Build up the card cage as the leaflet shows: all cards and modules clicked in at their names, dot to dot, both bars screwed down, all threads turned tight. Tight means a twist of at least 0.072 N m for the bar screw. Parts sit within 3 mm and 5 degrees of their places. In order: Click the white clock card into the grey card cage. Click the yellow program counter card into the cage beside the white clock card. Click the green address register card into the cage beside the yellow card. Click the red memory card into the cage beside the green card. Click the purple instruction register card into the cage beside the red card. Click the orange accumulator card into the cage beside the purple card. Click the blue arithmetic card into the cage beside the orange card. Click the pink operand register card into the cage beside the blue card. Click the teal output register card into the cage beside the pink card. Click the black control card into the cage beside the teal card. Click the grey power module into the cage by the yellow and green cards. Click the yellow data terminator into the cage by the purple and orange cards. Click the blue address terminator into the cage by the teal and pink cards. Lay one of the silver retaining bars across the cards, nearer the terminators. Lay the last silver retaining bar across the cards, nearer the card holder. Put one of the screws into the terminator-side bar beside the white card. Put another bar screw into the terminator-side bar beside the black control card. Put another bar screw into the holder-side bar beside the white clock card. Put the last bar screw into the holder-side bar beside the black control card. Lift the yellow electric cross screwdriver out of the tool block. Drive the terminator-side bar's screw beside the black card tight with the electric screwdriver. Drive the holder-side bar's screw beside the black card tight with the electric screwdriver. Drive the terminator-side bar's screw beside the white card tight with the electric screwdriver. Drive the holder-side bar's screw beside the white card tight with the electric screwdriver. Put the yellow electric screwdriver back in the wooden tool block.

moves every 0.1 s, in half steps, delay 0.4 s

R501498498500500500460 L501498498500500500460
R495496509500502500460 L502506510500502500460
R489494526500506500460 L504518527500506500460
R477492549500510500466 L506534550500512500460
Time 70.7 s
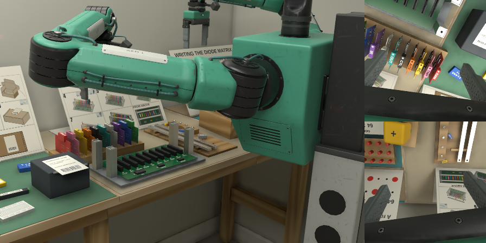C517 R516557681500600500442500418110e607516693 L443582576500600499442500419110e437540485

R467490569500512500500 L506546571500514500460
R459486580500516500500 L504554583502516501500
R460486583502516501500e447492493 L506556584502518501500
R460486578502516501500e442490490 L506556580502520501500
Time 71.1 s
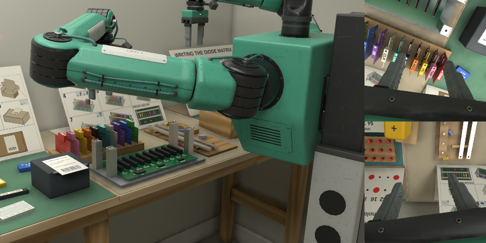C517 R514556685500600500440500420055e606516693 L443585580501600499440500420047e436540488

R463486571502514501500 L505556577502518501500
R472490555502512501500 L506552559502512501500
R484498535503508499500 L504548531501506503500
R494500515 L503530508
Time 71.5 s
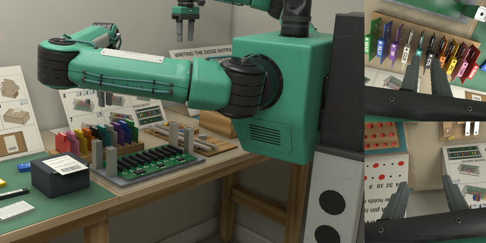C517 R505554702500600499432499427050e598516692 L444597598501600499430500429017e435545503

L501510498
R500496496
L501498498
hold
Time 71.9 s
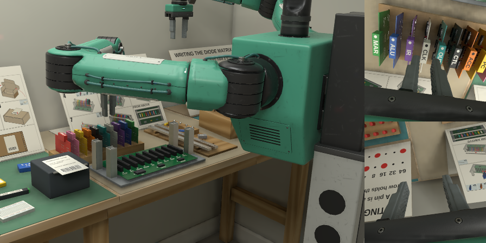C517 R499553713500600500426500432050e589515691 L444608608500600499425499434017e436550516

hold
hold
R503496495 L502496496
hold
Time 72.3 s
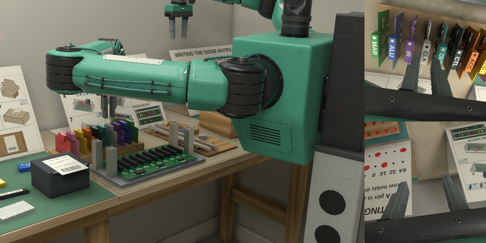C517 R499553713500600500426500432050e588515691 L444608608499600500425499434017e436551516

R502496496
hold
hold
L500510496
L500522496
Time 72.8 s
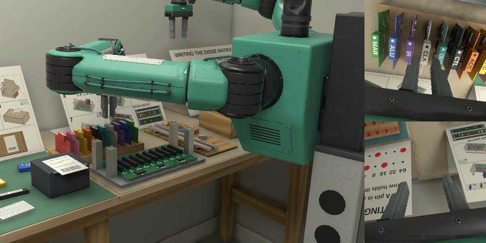C517 R499553713500600500426500432050e589515691 L444608608499600500425499434017e436551516

L499532497
L501534498498502499500
L501534498
L501530498500500500500
L501520498
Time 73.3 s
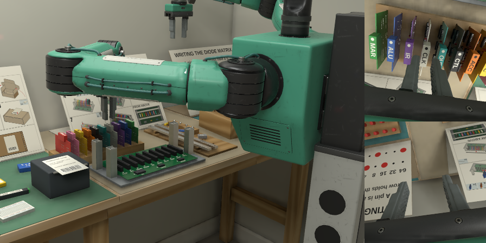C517 R499553713500600500426500432050e588515691 L444610608499600500425499434017e436552516

hold
hold
L502496496500500500483
hold
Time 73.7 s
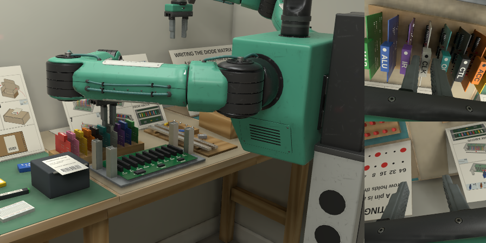C517 R499553713500600500426500432050e588515691 L444618608500600499424499435017e436556516

L501498498
Le500492504
L501494498
L501476498
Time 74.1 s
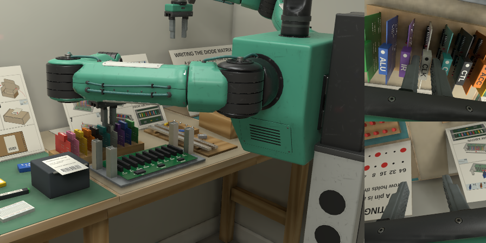C517 R499553713500600500426500432050e588515691 L444619608500600499424499435014e436556516

L502452496
L502422496
L504406493
L507404474
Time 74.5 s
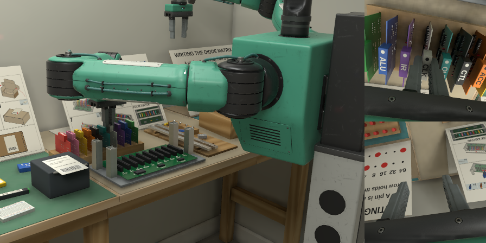C517 R499553713500600500426500432050e588515691 L444618608500600499424499434011e436555516

L510416449
L514442420501498498500
L520474400501498498500
L522492388
